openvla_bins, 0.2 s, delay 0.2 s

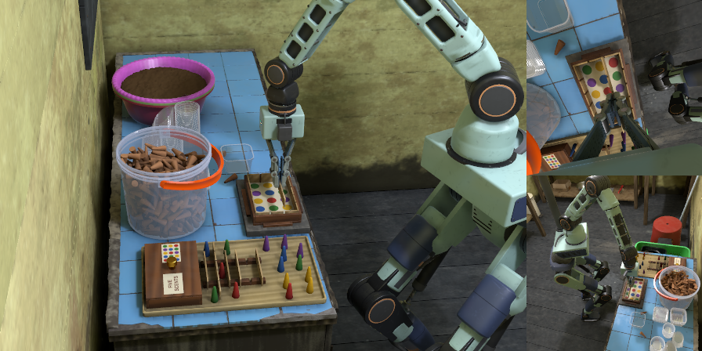R 38 7 1872, -2 86 51, 99 -5 14, 2. Base. Camera 1109, 3 -84 -54

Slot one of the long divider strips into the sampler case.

128 131 130 127 128 129 0 128 128 128
